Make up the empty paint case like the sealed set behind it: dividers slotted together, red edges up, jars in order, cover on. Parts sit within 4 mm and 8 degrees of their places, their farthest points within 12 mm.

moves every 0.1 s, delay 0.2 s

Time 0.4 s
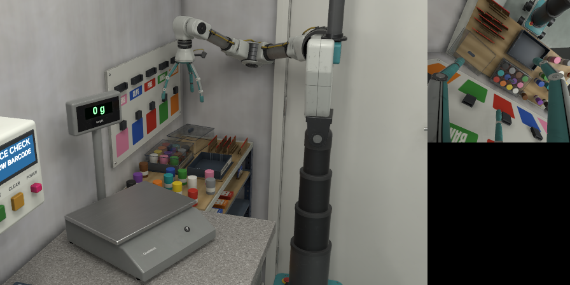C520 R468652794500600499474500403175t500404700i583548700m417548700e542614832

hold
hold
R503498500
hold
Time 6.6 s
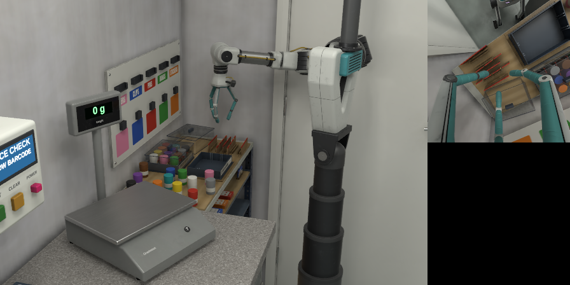C520 R505681806500600500401500486054t500468700i530517700m470517700e596617801

R501521511500517500500t500506500i491494500m509494500
R501521511501517500500t500504500i495497500m505497500
R501521511501517500500t500504499i496498499m504498499
R502522509501516500500t500501500i499500500m501500500
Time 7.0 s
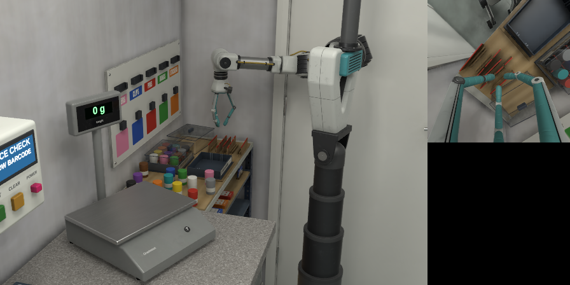C520 R505689811500600499400500507023t500483700i516509700m484509700e596621800

R501523508500514501500
R501526505
R501528502
R500525499501501500500
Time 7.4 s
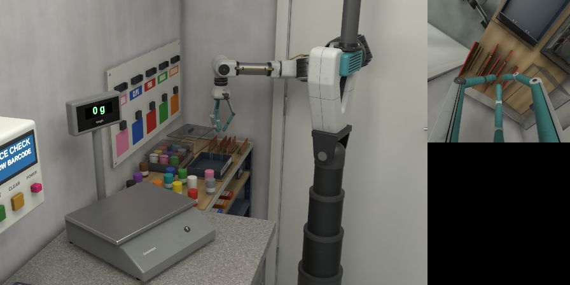C520 R505697815500600500403500525018t500485700i514508700m486508700e596624799

R500519498
R500510498
R501504498500500500500
hold
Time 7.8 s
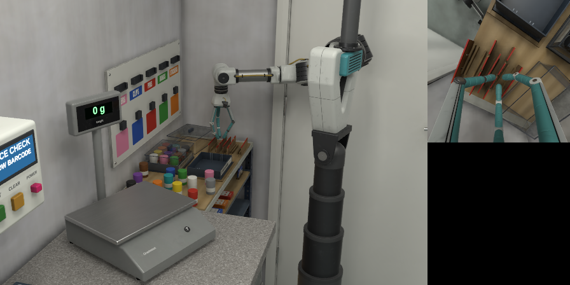C520 R505705816500600500404500529019t500485700i514508700m486508700e595628797

hold
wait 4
R501497498
hold
R500497497
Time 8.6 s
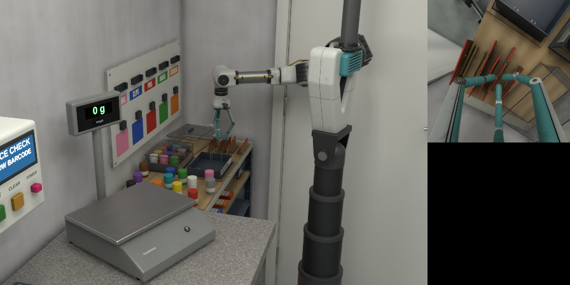C520 R505707815500600500404500529019t500485700i514508700m486508700e595628797

R500498498
hold
hold
R499499495t500501500i498499500m502499500
